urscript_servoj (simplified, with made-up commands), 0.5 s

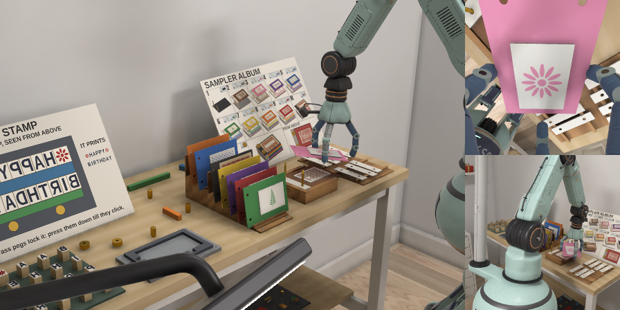R joints 2 23 120 11 31 67, 391 10 91, -3 10 -99, 19 -98 -10, 114, tips 0 -68 147, 57 34 147, -52 30 148. Torso joints 276. Base. Camera -405 1675 821, 52 -77 -38, -82 -57 1
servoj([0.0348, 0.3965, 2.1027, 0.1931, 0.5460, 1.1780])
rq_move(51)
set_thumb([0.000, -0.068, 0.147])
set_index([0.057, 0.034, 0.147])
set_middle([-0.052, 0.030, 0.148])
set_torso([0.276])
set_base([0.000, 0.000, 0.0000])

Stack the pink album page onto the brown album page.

servoj([-0.0670, 0.3681, 2.0682, -0.0448, 0.6010, 1.1557])
rq_move(76)
set_thumb([0.000, -0.063, 0.148])
set_index([0.053, 0.028, 0.148])
set_base([0.000, 0.000, -0.0005])
